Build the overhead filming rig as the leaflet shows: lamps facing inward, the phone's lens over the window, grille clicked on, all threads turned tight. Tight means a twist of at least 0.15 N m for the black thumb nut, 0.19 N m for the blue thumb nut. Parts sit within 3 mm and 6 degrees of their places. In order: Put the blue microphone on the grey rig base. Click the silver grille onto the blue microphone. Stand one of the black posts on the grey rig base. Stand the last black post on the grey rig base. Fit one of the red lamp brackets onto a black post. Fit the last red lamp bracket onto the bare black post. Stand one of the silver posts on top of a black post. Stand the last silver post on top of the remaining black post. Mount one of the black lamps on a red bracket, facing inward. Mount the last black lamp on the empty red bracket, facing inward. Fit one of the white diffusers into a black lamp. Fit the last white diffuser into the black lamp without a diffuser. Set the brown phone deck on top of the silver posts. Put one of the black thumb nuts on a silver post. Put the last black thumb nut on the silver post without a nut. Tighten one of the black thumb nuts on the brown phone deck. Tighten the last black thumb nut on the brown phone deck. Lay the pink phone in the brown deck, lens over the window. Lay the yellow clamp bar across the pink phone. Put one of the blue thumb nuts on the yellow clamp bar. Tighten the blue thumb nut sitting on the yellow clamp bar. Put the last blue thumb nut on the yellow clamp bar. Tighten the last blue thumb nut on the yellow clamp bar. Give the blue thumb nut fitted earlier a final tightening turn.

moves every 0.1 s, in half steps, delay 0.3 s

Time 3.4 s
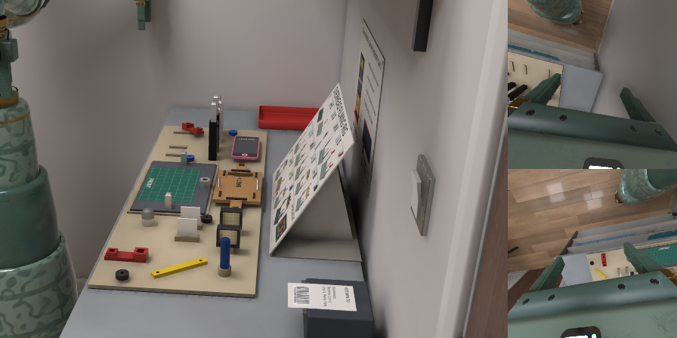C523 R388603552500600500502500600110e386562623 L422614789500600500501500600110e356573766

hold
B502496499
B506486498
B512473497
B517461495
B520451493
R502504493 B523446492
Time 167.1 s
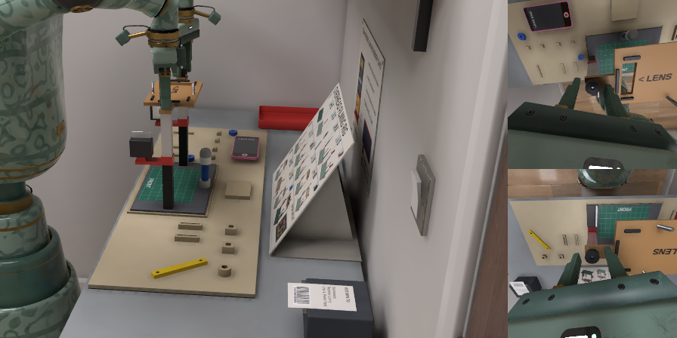C523 R458618612502600501473500596044e429546547 L461619675502600500473500404044e440574744

R498500500496380500500 L500500500496380500500
R498500500496380500500 L500500498496380500500
R498500500498380500500 L498498500498380500500
R498500500498378500500 L498498500498380500500
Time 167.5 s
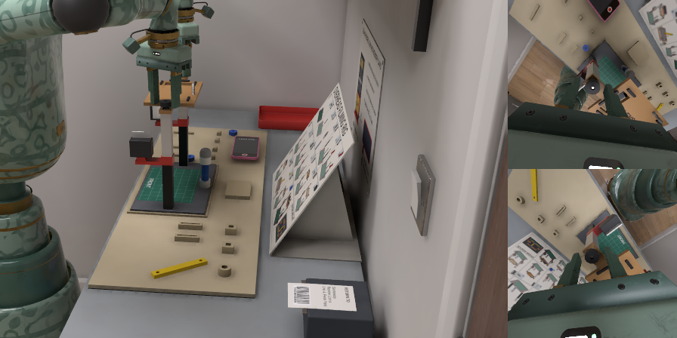C523 R458618612503600500408502540044e431555544 L461619676502600500558499419044e439565745

R498500500496378500500 L498498500496380500500
R500500500496380500500 L500498500496378500500
R500500502496380500500 L500498500496378500500
R498500500498380500500e506544506 L500500500498380500500
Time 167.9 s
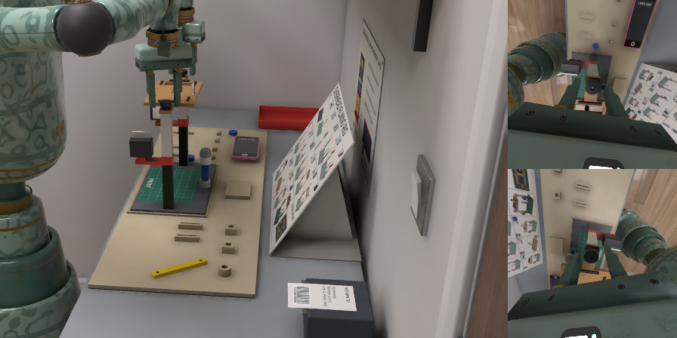C523 R458618611502600501412502453044e432563543 L461619675502600500600498494044e437557744

R498500500498380500500 L498500500498380500500
R498500500498380498500 L498498500496380500500
R498498500498380498500 L498498500496380500500
R498498500496378500500e502546508 L500498500496380500500
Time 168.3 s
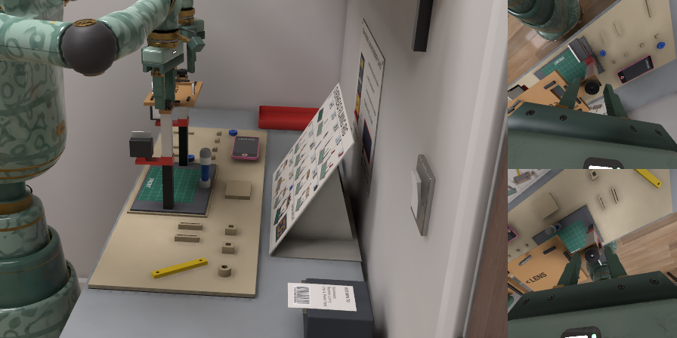C523 R458618612502600500481501402044e434572544 L461619676502600501567498574044e436549742

R500500500496378500500 L500498500496380500500
R500502500496380500500 L500498500496378500500e489468485
R500500500496380500500e500512504 L498498502496378500500e491480488
R498498500498380500500 L498498502496380500500
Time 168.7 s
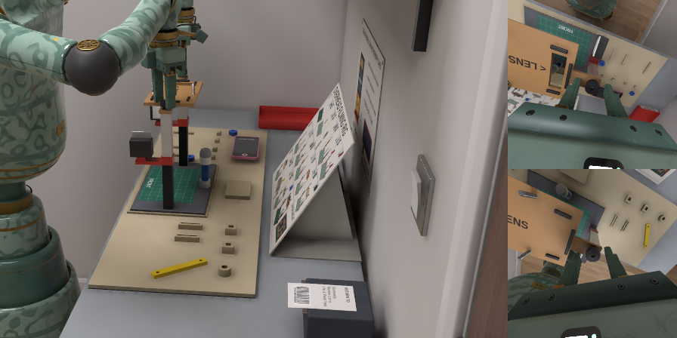C523 R458618612503600500565499424044e434581545 L461619676502600500484500599044e434541739

R500498500498380500500 L498500500498380500500
R498500500498390500475 L498500498498392500475
R500500500498434500500 L500498500498434500500
hold
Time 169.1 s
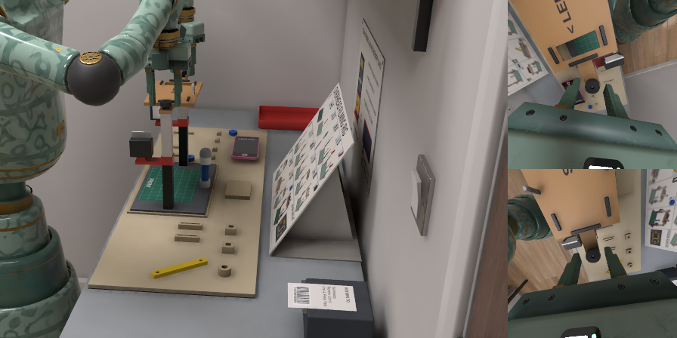C523 R458618611503600500600497502044e434586546 L461619676502600500413502549044e431535736

hold
R498500500500512500500 L498498500500512500500
R498500498502554500493 L498500498502554500493
R498500498502598500500 L500500498504598500500
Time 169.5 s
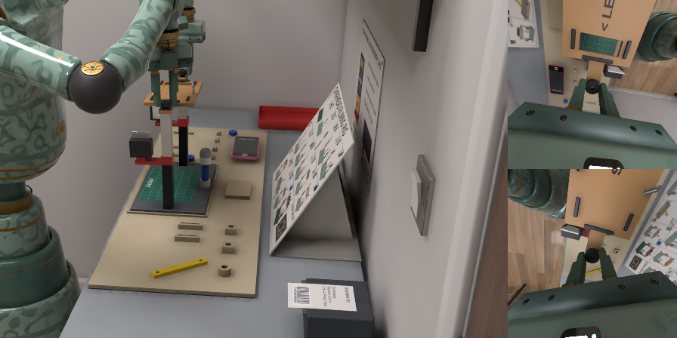C523 R458618611503600500591498542025e434591548 L461619676502600500401502510025e429529732

R498500500502618500500 L500500500502618500504
R498500500502620500500e499462488 L500500500502620500500
R498500500504620500500 L498500500502620500500
R498500500504622500500 L498500500504622500500
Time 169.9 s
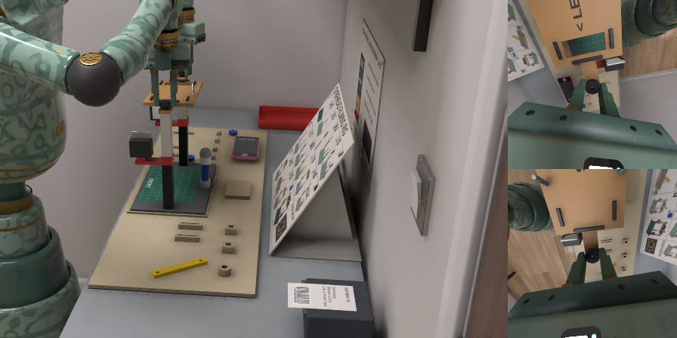C523 R458618611503600500600497495024e434587547 L461619676502600501417501556025e431533734

R498500500502622500500 L498500500504622500500
R498500500502620500500 L498500500504620500500
R498500500502620500500 L498500500502620500500
R498500498504620500500 L498500498504620500500
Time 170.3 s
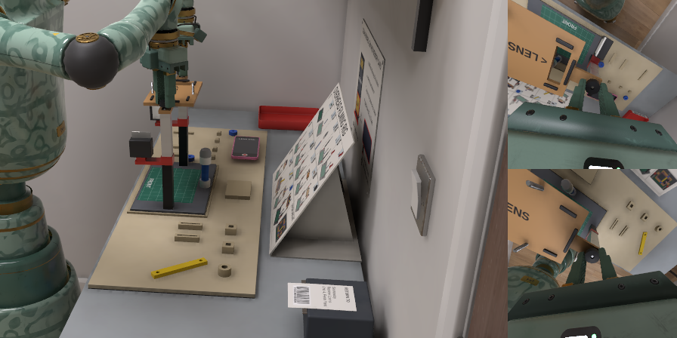C523 R458618612503600500558499419024e434578544 L461619676502600500492500600025e434543740

R498500498504622500500 L498500500504620500500
R498500498502622500500e496466502 L498498500504622500500
R498500500502620502500 L498498500504622500500
R498500500502620502500 L498500500504620500500
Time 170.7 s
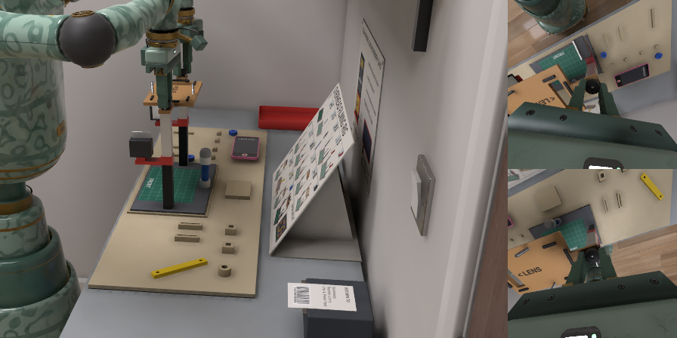C523 R458618612503600501473501404024e433568543 L461619675502600500572498569025e436551743

R498500500502620500500 L498500500504620500500
R498500498502620502500 L498500500504620500500
R498500498502620502500 L498500500504622500500
R498500500502622502500 L498498500504622500500
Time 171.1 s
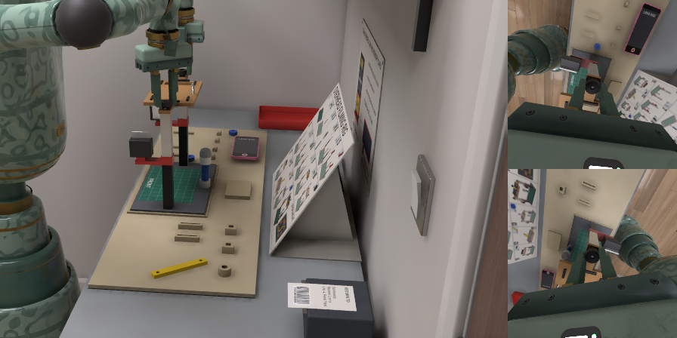C523 R458618612503600501408503460024e432560543 L461619675502600500599498487025e438559744

R498500500502622502500 L498498500504620500500
R498500500502620500500 L500500500502620500500
R498500498504620500500 L500500500502622500500
R498500500504620500500 L498498500504622500500
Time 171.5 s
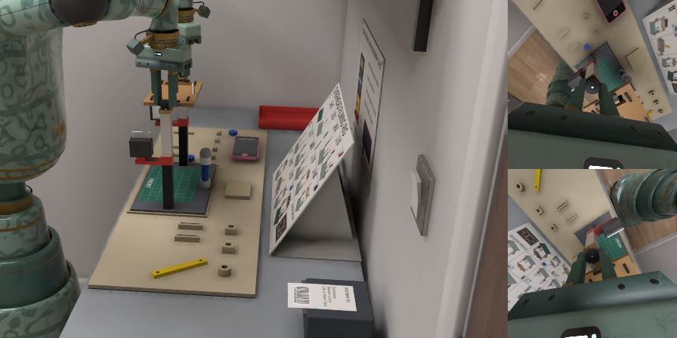C523 R458618612503600501412502547024e430551545 L461619675502600500552499414025e439567745

R498500500504620500500 L498498500504620500500
R498500500502622500500 L500500500502620500500e503544490
R498500498504622500504 L500500500502620500500
R498500498504620500500e491474516 L500500500502620500500
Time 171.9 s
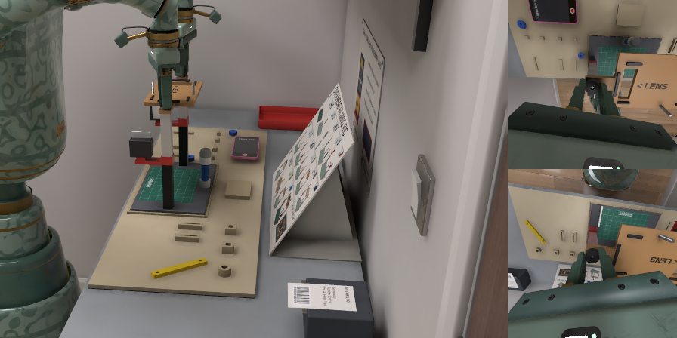C523 R458618612503600501481500598024e428542548 L461619675502600500465501406025e440575744

R498500498504620500500 L498500500504622498500e502528492
R498500500502620502500 L498500500504622498500
R496500500502620502500 L498498500504620500500
R498500500502610500500 L500498500502608500500
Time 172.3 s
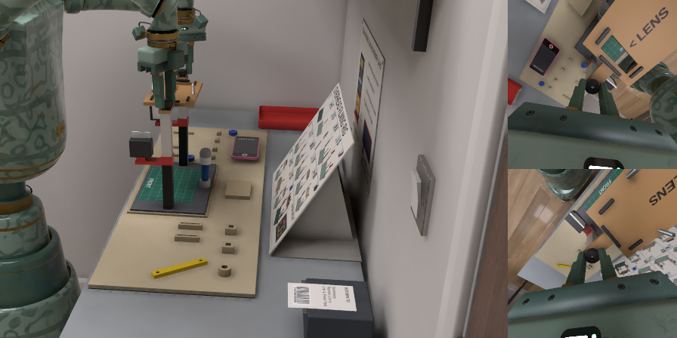C523 R458618612503600501565497576024e425534553 L461619676502600500405502468025e440584742

R498500498500566500500 L500498498502566500500
R498500498500522500500 L498500498502524500500
L498498498500504500500
L498498500
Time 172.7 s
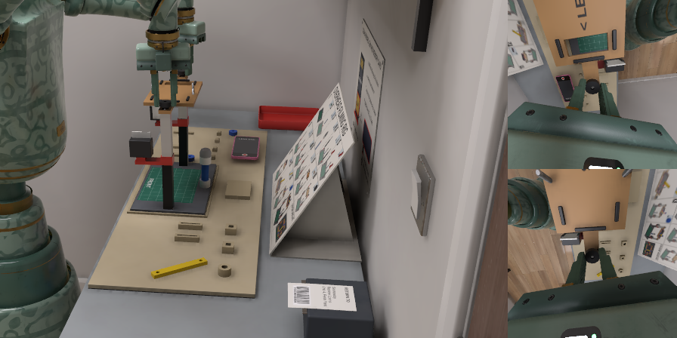C523 R458619612503600501600497505024e422526560 L461619676502600500412502547025e441590740

hold
hold
R498500500498500500519 L500498500500500500519
hold
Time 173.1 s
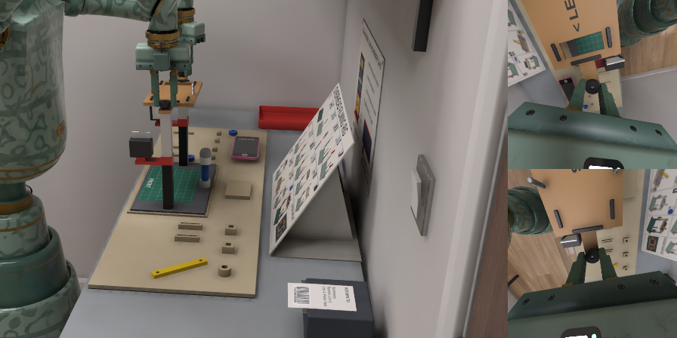C523 R458619612503600501600497502024e421525561 L461619675502600500414502551025e441591740

hold
L498500500
hold
R498498500500470500500 L498500500500468500500
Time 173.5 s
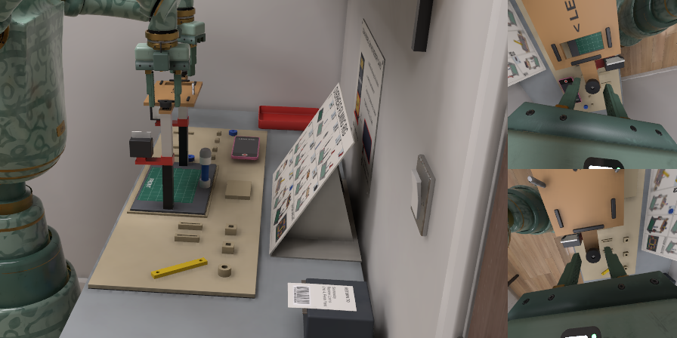C523 R458619612503600500600497501043e421525561 L461619675502600500414502551044e441591740

R498498500498422500500 L498500500498420500500
R500500500498390500500 L500498500498390500500
R500500500498380502500 L500498500496380500500e499464512
R500500500498378500500 L498498500496378500500
R500500500496378500500 L498498500496380500500
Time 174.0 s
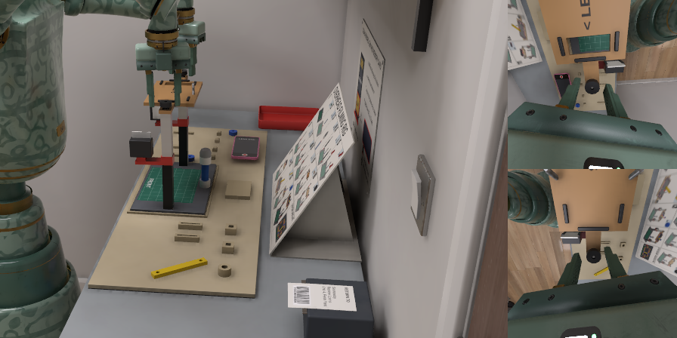C523 R457618612503600500596497527043e423528558 L461619676502600500403502526044e441588741

R498500500496380500500 L498498500496380500500
R498500500496380500500 L498500500496380500500
R500500500498380500500 L498500500498380500500
R500500502498380500500 L500498500498380500500
